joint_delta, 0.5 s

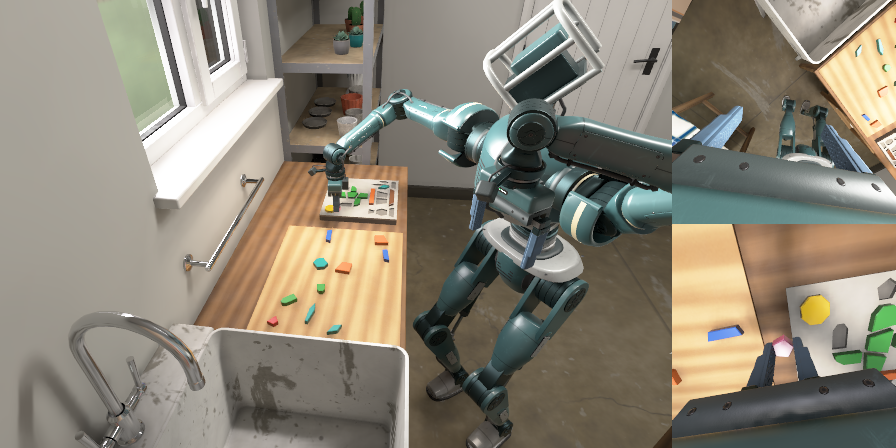R joints 87 92 -109 101 -94 69 40, 334 -513 79, -1 0 -100, -50 -86 0, 26. L joints 149 48 -118 102 -50 101 -132, 381 239 451, 0 0 -100, 0 -100 0, 110. Torso joints 401. Base. Camera 867 614 887, -35 -74 -58, -90 44 -3

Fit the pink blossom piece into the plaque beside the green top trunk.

R544551461328562499170475 L501499501497501502499500 T498 B500500500
